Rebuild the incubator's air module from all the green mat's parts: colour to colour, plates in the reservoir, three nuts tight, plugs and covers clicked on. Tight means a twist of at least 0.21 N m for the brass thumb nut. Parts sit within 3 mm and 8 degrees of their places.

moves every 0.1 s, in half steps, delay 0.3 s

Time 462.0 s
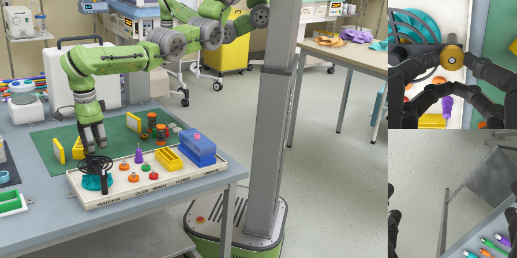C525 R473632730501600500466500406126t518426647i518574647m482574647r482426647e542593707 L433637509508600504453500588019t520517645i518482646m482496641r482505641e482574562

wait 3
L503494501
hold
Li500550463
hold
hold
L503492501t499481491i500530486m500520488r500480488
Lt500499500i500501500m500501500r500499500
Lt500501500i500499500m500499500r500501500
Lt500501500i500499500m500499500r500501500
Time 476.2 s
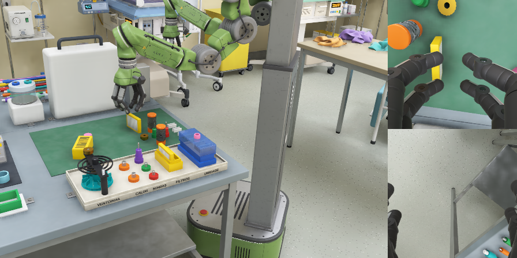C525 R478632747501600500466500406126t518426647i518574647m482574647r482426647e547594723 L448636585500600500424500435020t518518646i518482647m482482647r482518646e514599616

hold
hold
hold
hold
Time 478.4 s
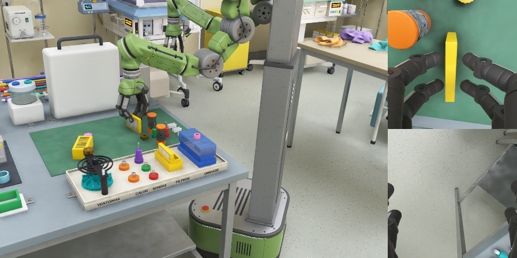C525 R480632751501600500466500406126t518426647i518574647m482574647r482426647e549594728 L450648589500600500424500435020t518518646i518482647m482482647r482518646e516605621

hold
L503498501t500496500i500505500m500505500r500496500
L503498503
Lt500496500i500505500m500505500r500496500
Lt500496500i500505500m500505500r500496500
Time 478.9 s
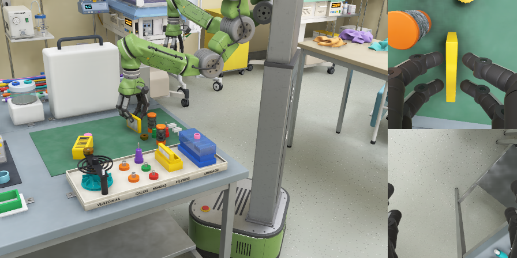C525 R480632751501600500466500406126t518426647i518574647m482574647r482426647e549594728 L450648590500600500423500436020t518518646i518482647m482482647r482518646e517605621

Lt500496500i500505500m500505500r500496500
Lt500496500i500505500m500505500r500496500
Lt500493497i500511495m500511495r500489496
L500498500t500479488i500531481m500531481r500470482
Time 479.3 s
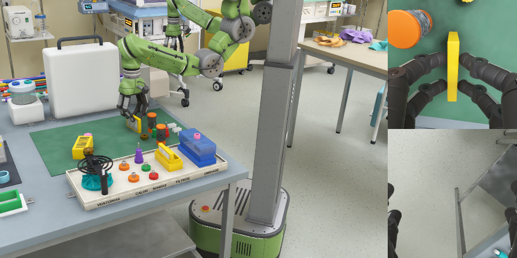C525 R480632751501600500466500406126t518426647i518574647m482574647r482426647e549594728 L450648590500600500423500436010t518513647i518487647m482487647r482514647e517605622

L500492500t500467478i500545464m500545464r500455465
L503486501t500465475i500547460m500547460r500453461
L503490501m500546461
L503496501r500454463
Lt500467477
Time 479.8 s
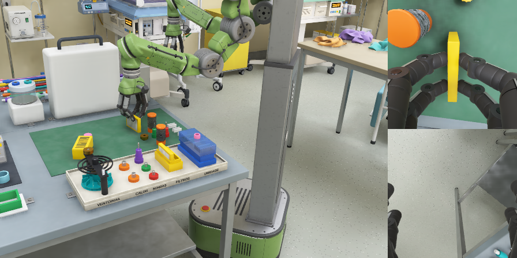C525 R480632751501600500466500406126t518426647i518574647m482574647r482426647e549594728 L450647590500600500423500436005t518511646i518490646m482490646r482511646e517605621

hold
L502496499
L506480493
L514462480
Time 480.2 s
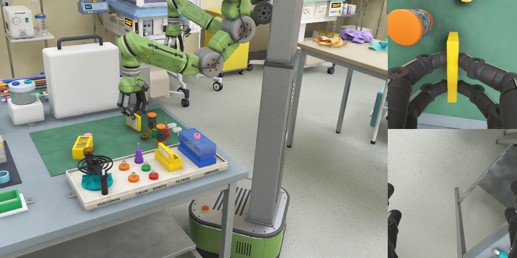C525 R480632751501600500466500406126t518426647i518574647m482574647r482426647e549594728 L450646590500600500423500436004t518510645i518490646m482490646r482511645e517605621

L529454451501504502500
L546452423500506500500
L557452406499508498500
L559454399499508498500
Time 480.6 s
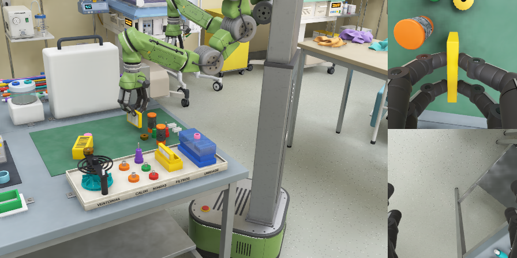C525 R480632751501600500466500406126t518426647i518574647m482574647r482426647e549594728 L452640587500600500423500436004t518510645i518490646m482490646r482511645e516602621

L560458397499508498500
L562462396499508498500
L561466394499508498500
L561468394499508498500
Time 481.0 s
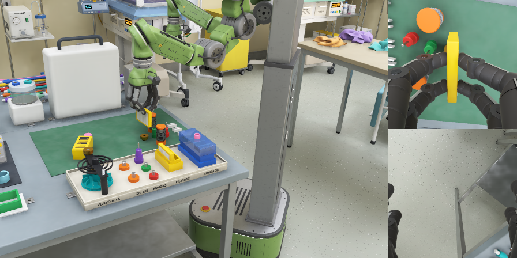C525 R480632751501600500466500406126t518426647i518574647m482574647r482426647e549594728 L463630566500600501420500441004t518510645i518490646m482490646r482511645e517594615

L562476392499508496500
L563490393497508497500
Re500502500 L554516405497508499500e505476449
L542540425497506499500
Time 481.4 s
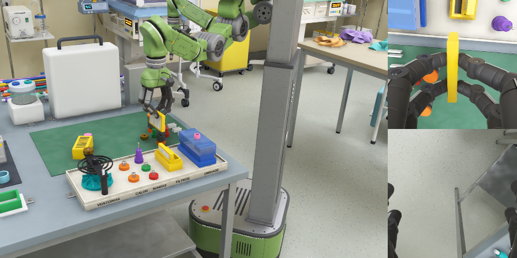C525 R480632751501600500466500406126t518426647i518574647m482574647r482426647e549594728 L476624542501600502416502446004t518510645i518490646m482490646r482511645e516585604

L523550459
L508548488
L501528502
hold
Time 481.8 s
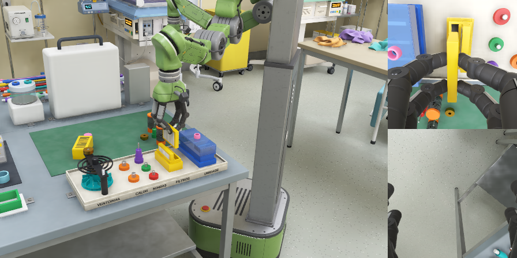C525 R480632751501600500466500406126t518426647i518574647m482574647r482426647e548594728 L487629523503600502414503450004t518510645i518490646m482490646r482511645e516581592

hold
L502498499
hold
L500500500500502500500
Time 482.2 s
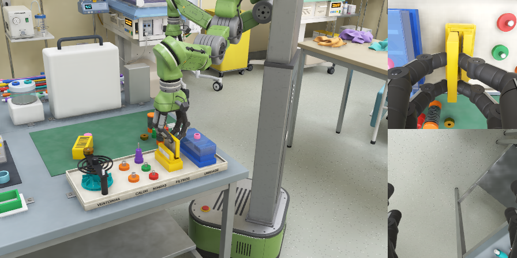C525 R480632751501600500466500406126t518426647i518574647m482574647r482426647e548594728 L487634523503600501414503450004t518510645i518490646m482490646r482511645e516585592

L501504502
L501506502
L501508502
L503512501
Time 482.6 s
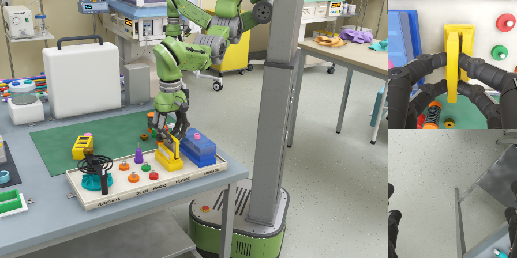C525 R480632751501600500466500406126t518426647i518574647m482574647r482426647e548594728 L487634523503600501413503451004t518510645i518490646m482490646r482511645e516585592

L503516501
L503520501
L503526501
L503530501
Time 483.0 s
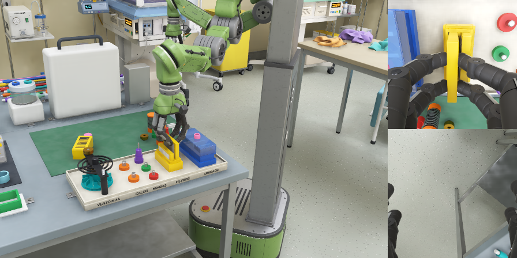C525 R480632751501600500466500406126t518426647i518574647m482574647r482426647e548594728 L487636523503600500413503451004t518510645i518490646m482490646r482511645e516586592

L503530501
L503524501
hold
hold
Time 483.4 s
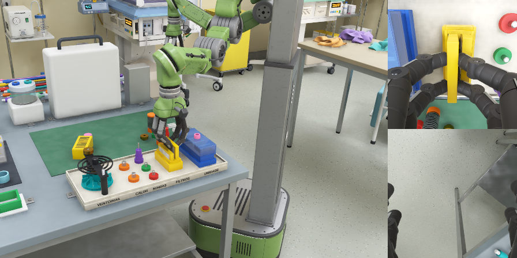C525 R480632752501600500466500406126t518426647i518574647m482574647r482426647e548594728 L487639523503600500413502451004t518510645i518490646m482490645r482511645e516587592

L502504499t500474485i500539473m500538474r500463476e501514502
L502498499500502500500t500491496i500515493m500515494r500486494
L500496500t500501500i500500501m500500501r500500501
Lt500501500i500499500m500499500r500501500
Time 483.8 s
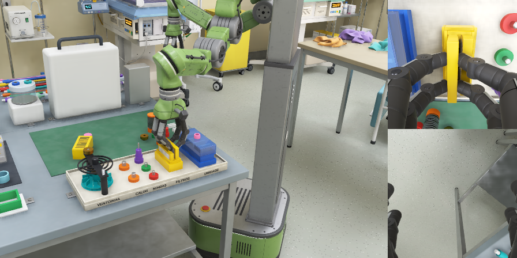C525 R480632752501600500466500406126t518426647i518574647m482574647r482426647e548594728 L487640523503600500413502451004t518510645i518490646m482490645r482511645e516588592

L502498499t500502500i500499500m500499500r500501500
L502498499i500500499m500500499
L502490499i500501499r500500499
L502482499m500501499
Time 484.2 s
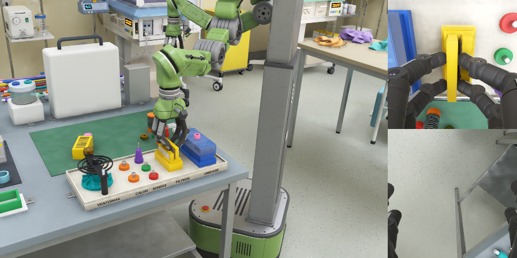C525 R480632751501600500466500406126t518426647i518574647m482574647r482426647e548594728 L487640523503600500413503451010t518512646i518487647m482487647r482513646e516589592

L503476501500500504500t500499500i500502499
L504476505500500506500m500502499
Lt500501500i500499500m500499500r500501501
Li500497500m500497500r500502501
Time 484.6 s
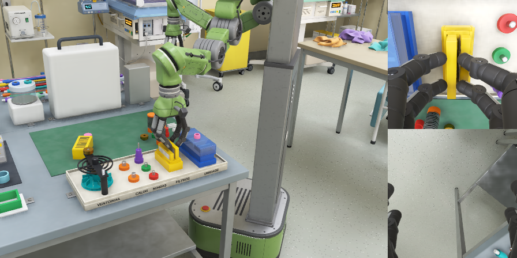C525 R480632751501600500466500406126t518426647i518574647m482574647r482426647e548594728 L486637522502600500413502451011t518513645i518486646m482487646r482513645e516588592

L503498501t500503501i500497501m500497501
Lr500502501
Lt500500501i500502501m500501501r500499501
Lt500496501i500505500m500504500r500497501
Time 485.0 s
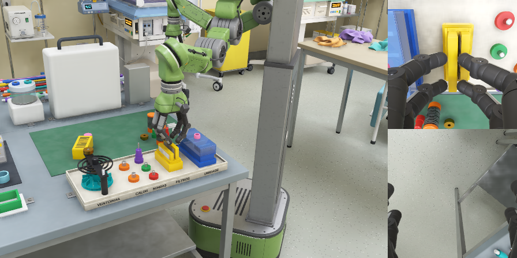C525 R480632751501600500466500406126t518426647i518574647m482574647r482426647e548594728 L487635523500600500413500452012t518514645i518486646m482486646r482514646e517587592

Lm500505500r500496500
Lt500495500i500506500m500505500r500495500
Lt500494500i500505500m500505500r500495500
Lt500494500i500505500m500505500r500495500
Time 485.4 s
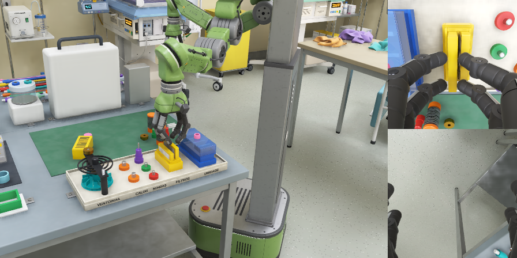C525 R480632751501600500466500406126t518426647i518574647m482574647r482426647e548594728 L487635523500600500413500451009t518513647i518487647m482487647r482513647e517587592

L503500501t500495500i500505500m500505500r500495500
L503506501501498502500t500495498i500508497m500507497r500493497
L503514501t500481489i500528484m500526485r500473485
L503518501t500485492i500522488m500520489r500479489
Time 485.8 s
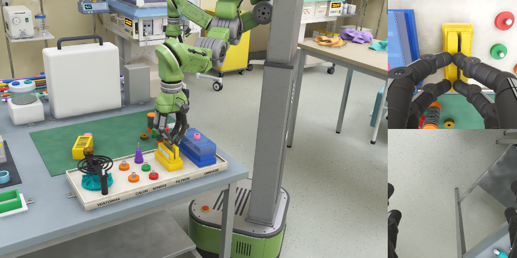C525 R480632751501600500466500406126t518426647i518574647m482574647r482426647e548594728 L487635523500600500413500451000t518506647i518492647m482492647r482508647e517587592

L503524503500500500500t500494497i500512495m500509496r500489496
L503532503t500498499i500507497m500502499r500495498
L503536503t500496498i500511495m500506497r500491496
L503536503t500495498r500490495
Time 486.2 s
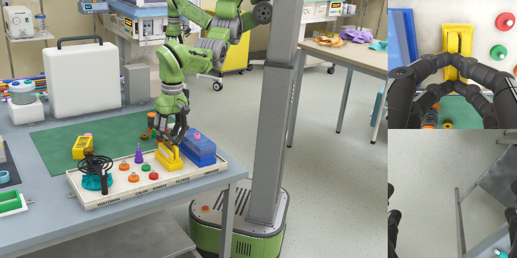C525 R480632752501600500466500406126t518426647i518574647m482574647r482426647e548594728 L487636523499600500413499450000t518503646i518493647m482496645r482507646e517588592

L502532506t500494498i500513495m500508497r500488495
Lt500494498i500515494m500509497r500487495
L504526505t500493497i500516493m500511496r500486494
Lt500492496i500517492m500512495r500484493
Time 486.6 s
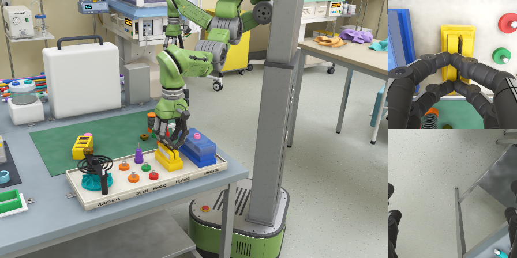C525 R480632752501600500466500406126t518426647i518574647m482574647r482426647e548594728 L487640523499600499413499450000t518503645i518492647m482496645r482508647e517590593

Lt500491496i500518491m500513494r500483492
L503524503
L503512503502500499500t500497498i500511495m500506497r500490495
L503498501500498500500t500509500i500497498m500492500r500503498
L502494499t500517501i500487499m500483501r500512499
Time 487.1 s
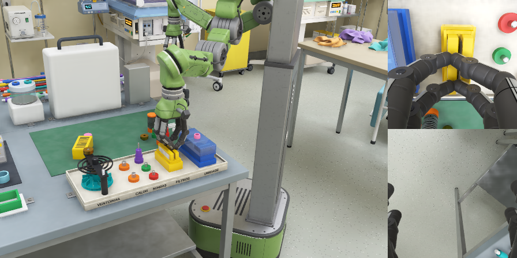C525 R480632752500600500466500406126t518426647i518574647m482574647r482426647e548594728 L487640523499600498413498450000t518503645i518493647m482497645r482508647e517591593

L502490499t500516501i500486500m500483502r500513500
L503476508i500488501
L499462522499498503500m500494501
L494460558499494503500
